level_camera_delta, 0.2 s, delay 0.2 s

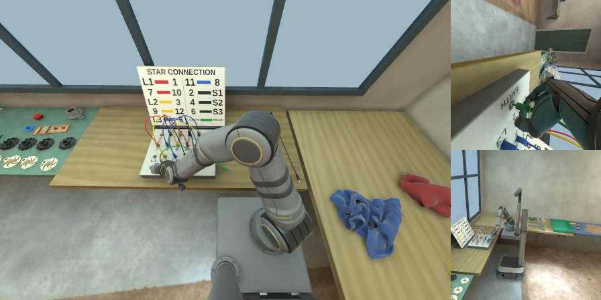R -276 602 310, -8 72 69, -99 0 -12, 1, tips 14 29 90, 15 48 92, 5 38 52. Base. Head 0 57. Camera 664, 0 84 54, 100 0 0

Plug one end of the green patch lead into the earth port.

R501504500500500500499t501510496i502490494m500500501 B500500500 E499500
